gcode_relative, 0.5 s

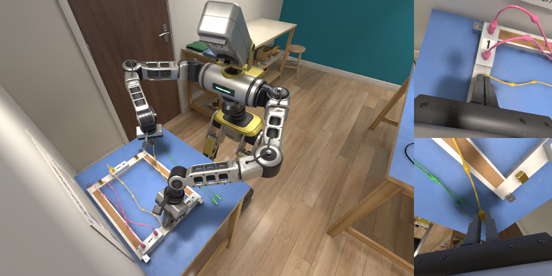R 395 -214 71, -14 -27 -95, 79 -61 5, 10. L 623 114 37, 45 -2 -89, -5 -100 -1, 1. Base. Camera 736 403 741, -55 -44 -71, -62 79 -1

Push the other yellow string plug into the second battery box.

T1 G91 G1 X66.1 Y-17.8 Z19.6 A25.8 B-24.4 C-17.5 S0.3
T2 G91 G1 X0.0 Y0.0 Z0.0 A0.0 B0.0 C0.0 S0.4
